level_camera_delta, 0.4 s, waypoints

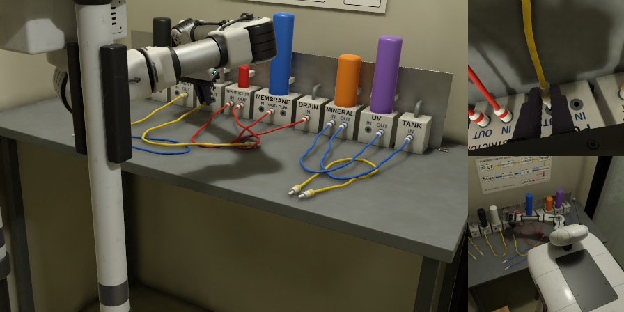R -67 430 1568, 22 90 37, -86 0 50, 12. Base. Camera 479, 1 36 93, 100 -4 0

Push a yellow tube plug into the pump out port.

R505500509497500502488 B500500500
